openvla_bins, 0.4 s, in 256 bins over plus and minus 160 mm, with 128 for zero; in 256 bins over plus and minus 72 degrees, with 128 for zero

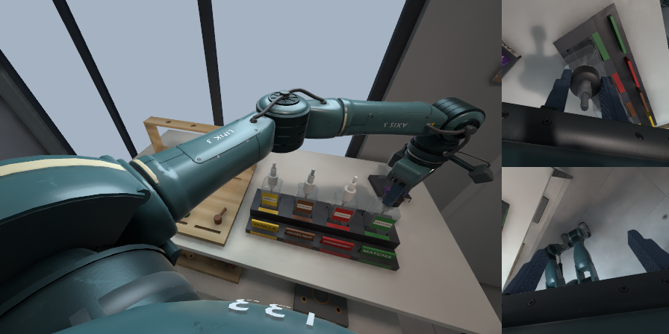R 468 187 69, 0 76 65, 51 56 -65, 110. L 352 74 477, 0 76 65, -85 34 -40, 37. Base. Head 39 40. Camera 1337, 0 -76 -65

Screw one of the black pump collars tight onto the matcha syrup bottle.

128 128 128 128 128 128 255 128 128 128 128 186 177 73 128 128 128 128 128
